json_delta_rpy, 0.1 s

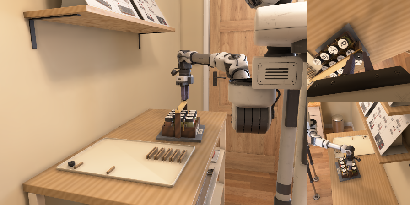R 576 -563 171, 0 0 -100, -27 -96 -1, 24. Base. Camera 249 817 422, 34 -92 -19, -94 -34 -4

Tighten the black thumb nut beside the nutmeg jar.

{"arm": {"grip": 0.35}}
